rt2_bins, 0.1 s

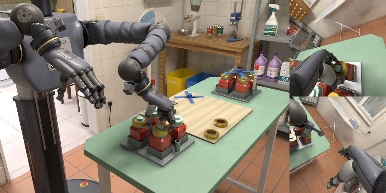R 490 -225 287, 1 0 -100, 94 34 1, 96, tips 15 -12 123, 21 106 124, 4 106 125, -13 107 122, -28 104 102. L 571 31 108, 0 0 -100, -89 -46 0, 32, tips 15 -14 124, 15 -78 125, 6 -43 70, -10 -41 62, -21 -40 56. Base. Camera 990 -634 557, -54 74 -39, 81 59 -1

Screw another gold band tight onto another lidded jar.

0 128 128 128 128 128 128 0 128 128 128 128 128 128 128 128 128 128 128 128 128 128 128 128 127 128 128 126 86 209 128 128 128 128 128 128 128 128 127 128 128 127 128 128 127 128 128 128
